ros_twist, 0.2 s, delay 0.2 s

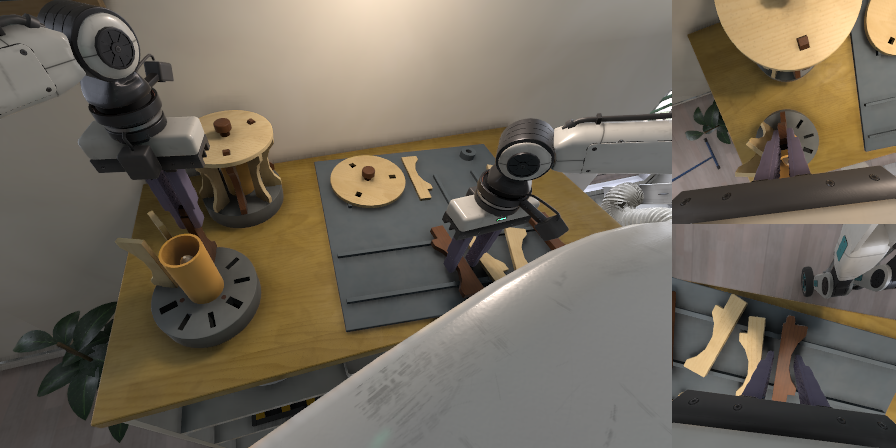R 279 -417 31, 0 0 -100, 28 96 0, 37. L 532 -14 157, 1 0 -100, -46 -89 0, 12. Base. Head -32 50. Camera 134 -41 528, 54 -34 -77, -53 -85 0

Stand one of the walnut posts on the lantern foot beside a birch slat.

right_twist: {linear: {x: 0.000, y: 0.000, z: 0.000}, angular: {x: 0.00, y: 0.00, z: 0.00}}
right_gripper: {position: 0.000}
left_twist: {linear: {x: 0.000, y: 0.000, z: 0.000}, angular: {x: 0.00, y: 0.00, z: 0.00}}
left_gripper: {position: 0.028}
cmd_vel: {linear: {x: 0.000, y: 0.000}, angular: {z: 0.00}}
head: {pan: 0.00, tilt: 0.00}
